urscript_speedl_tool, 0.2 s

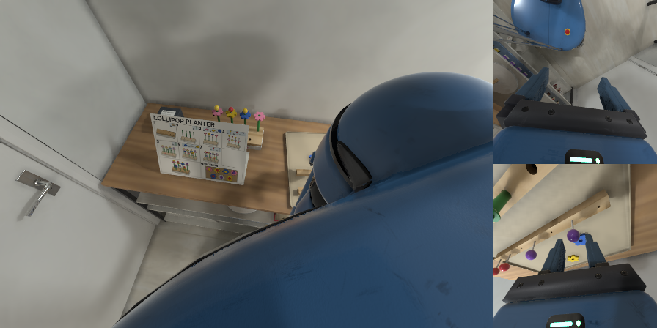R 326 768 437, 15 92 35, -92 0 39, 40. L -237 751 -103, 0 100 0, -82 0 -58, 94. Base. Camera 864, 0 87 50, 100 0 0

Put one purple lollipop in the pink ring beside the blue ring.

speedl(in_tool([0.024, -0.002, 0.056, 0.00, 0.00, 0.00]), a=5) # right
rq_move(147) # right
speedl(in_tool([0.000, 0.000, 0.000, 0.00, 0.00, 0.00]), a=5) # left
rq_move(0) # left
set_base([0.000, 0.000, 0.00])
